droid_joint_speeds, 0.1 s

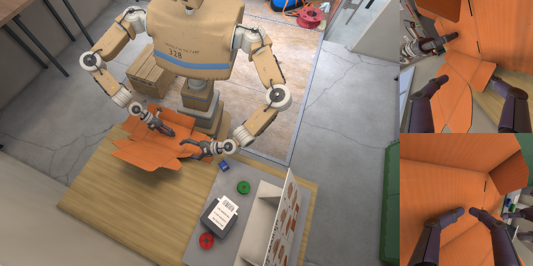R joints 82 26 -107 92 -29 7 70, 411 -14 883, 5 69 -73, 7 72 69, 7, tips 0 -12 145, 0 13 146. L joints 84 37 -116 77 -3 35 47, 490 100 933, 12 -87 -47, 31 48 -82, 71, tips 0 45 146, 0 -43 147. Torso joints 518. Base. Camera 795 301 1833, -41 -16 -90, -29 96 -4

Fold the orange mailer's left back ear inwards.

[0.00, 0.00, 0.00, -0.01, 0.00, 0.00, 0.00, 0.76, 0.000, 0.000, 0.000, 0.000, 0.000, 0.000, 0.10, 0.07, 0.08, 0.61, -0.11, -0.51, 0.08, 0.44, 0.000, 0.000, 0.000, 0.000, 0.000, 0.000, 0.000, 0.000, 0.000, 0.00]
